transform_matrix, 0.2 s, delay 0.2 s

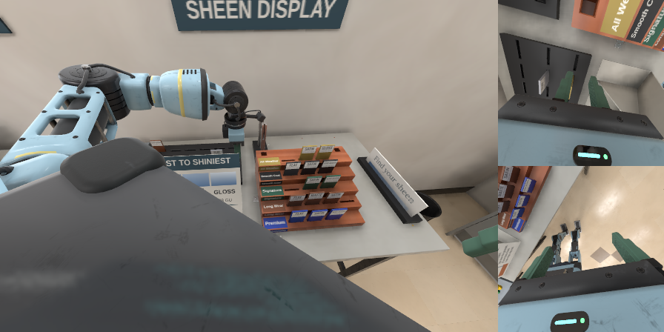R 317 -235 345, 0 1 -100, 1 -100 -1, 110. L 446 335 167, 0 1 -100, -79 -61 -1, 31. Base. Head 33 47. Camera 84 44 588, 57 38 -73, 55 -83 0
right matrix: 1.000 0.009 0.001 0.317 0.009 -1.000 0.005 -0.235 0.001 -0.005 -1.000 0.345; gripper: 0.110
left matrix: 0.613 -0.790 0.001 0.446 -0.790 -0.613 0.009 0.335 -0.007 -0.006 -1.000 0.167; gripper: 0.031
base: 0.000 0.000 0.000
head: 0.585 0.823

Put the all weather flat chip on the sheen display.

right matrix: 1.000 0.009 0.000 0.317 0.009 -1.000 0.004 -0.235 0.001 -0.004 -1.000 0.344
left matrix: 0.613 -0.790 -0.007 0.404 -0.790 -0.613 0.005 0.407 -0.008 0.002 -1.000 0.132
